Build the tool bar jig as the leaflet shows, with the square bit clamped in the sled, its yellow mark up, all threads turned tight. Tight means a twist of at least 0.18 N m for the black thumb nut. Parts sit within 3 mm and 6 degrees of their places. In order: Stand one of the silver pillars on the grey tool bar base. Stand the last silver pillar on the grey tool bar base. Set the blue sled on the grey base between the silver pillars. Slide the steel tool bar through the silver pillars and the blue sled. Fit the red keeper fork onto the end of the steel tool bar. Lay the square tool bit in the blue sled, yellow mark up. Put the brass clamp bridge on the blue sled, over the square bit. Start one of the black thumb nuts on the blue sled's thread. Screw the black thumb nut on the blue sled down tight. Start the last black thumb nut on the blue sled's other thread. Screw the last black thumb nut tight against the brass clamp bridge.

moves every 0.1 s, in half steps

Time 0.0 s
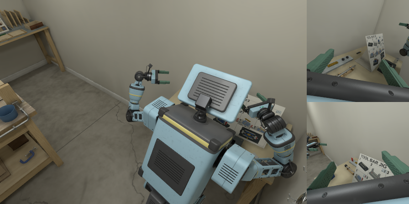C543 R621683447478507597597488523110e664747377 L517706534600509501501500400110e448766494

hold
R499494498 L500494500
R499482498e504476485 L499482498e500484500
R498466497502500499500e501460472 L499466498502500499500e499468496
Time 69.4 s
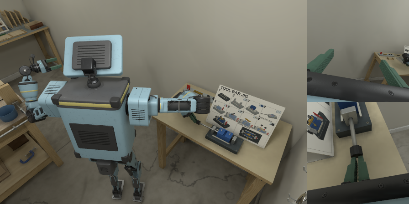C543 R565771477556571457440499420005e559690441 L316676548579509560561500420110e284732470

R540500468
R538500472
R530500476
R524500480
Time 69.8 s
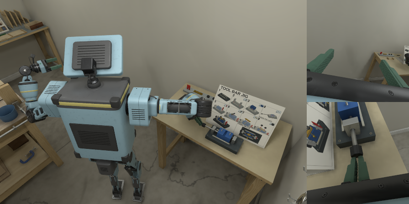C543 R573771471556571457440499420005e559688433 L316676548579509560561500420110e284732470

R528500478
R534500474
R536500472
R532500476
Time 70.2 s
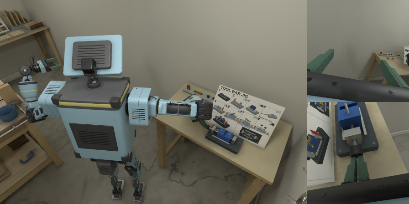C543 R580771466556571457440499420005e558687427 L316676548579509560561500420110e284732470

R524500482
R516500488
hold
R502500496
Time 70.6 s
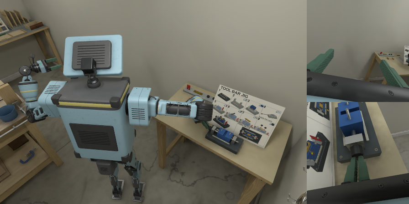C543 R584771464556571458440499420005e558686425 L316676548579509560561500420110e284732470

hold
hold
hold
R498500500498500498507
R494498504
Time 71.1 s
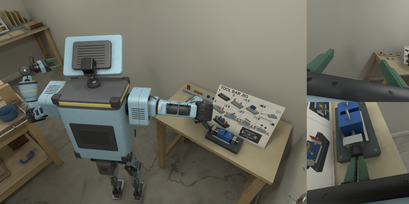C543 R583771464556571457440499420009e558686425 L316676548579509560561500420110e284732470

R486490512500500500500
R480480522502498502500
R480476546500488500500
R479478570500476500506
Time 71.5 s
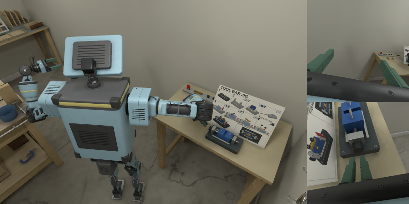C543 R580767469558571460443499418012e558686427 L316675548579508560561500420110e284732470

R481480590500468500500
R481480600500466500505
R479480600502464502500
R481482596502462502506
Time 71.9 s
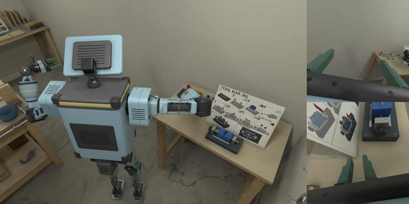C543 R575763490565572476466499406023e559688437 L316676548579509560561500420110e284732470

R483484592500462500500
R483486592500462500505
R483488590502462500500e498494538
R485490588502462500506e496494538
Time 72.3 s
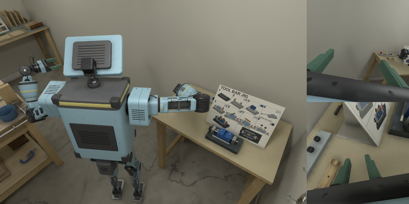C543 R571760510569572496495500400034e558689446 L316675548579509560561500420110e284732470

R487490588502464500500
R485496586500464502505
R487496586500462502500
R489496588500462500506
